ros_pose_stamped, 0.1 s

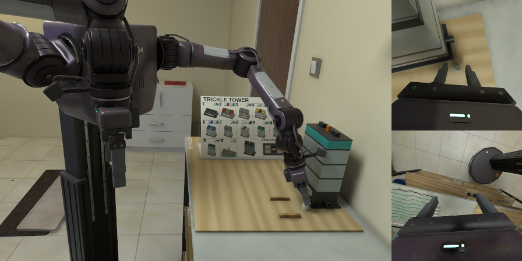R 384 -259 334, 0 0 -100, -85 52 0, 94. L 601 358 55, 38 15 -91, 38 -93 0, 42. Base. Camera 781 -568 584, -54 77 -34, 81 59 5
right_pose: {position: {x: 0.3845, y: -0.2594, z: 0.3338}, orientation: {x: -0.489, y: 0.872, z: 0.000, w: 0.001}}
right_gripper: {position: 0.0942}
left_pose: {position: {x: 0.6009, y: 0.3582, z: 0.0553}, orientation: {x: -0.960, y: -0.189, z: -0.205, w: 0.039}}
left_gripper: {position: 0.0423}
base: {forward: 0.0000, left: 0.0000, turn_left: 0.000}

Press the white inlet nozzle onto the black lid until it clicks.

right_pose: {position: {x: 0.3843, y: -0.2594, z: 0.3339}, orientation: {x: -0.489, y: 0.872, z: 0.000, w: 0.002}}
left_pose: {position: {x: 0.6003, y: 0.3575, z: 0.0383}, orientation: {x: -0.960, y: -0.189, z: -0.205, w: 0.039}}
left_gripper: {position: 0.0421}
